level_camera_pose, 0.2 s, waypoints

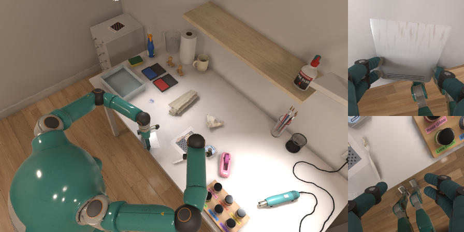R 110 1112 474, 0 100 0, 17 0 -99, 57, tips 0 -38 146, 12 36 147, -12 36 147. L -130 1288 705, -1 100 1, 32 2 -95, 79, tips 0 50 145, 12 -45 147, -12 -47 147. Base. Camera 1305, 2 82 57, 100 -3 0
R527778369500600500517500401057t500500500i500500500m500500500 L468822426499600501532502405079t500500500i500500500m500500500 B500500500

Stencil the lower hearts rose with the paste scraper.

R528778369500600500517500401057 L466822423499600501552502414060t500494500i500504500m500506500
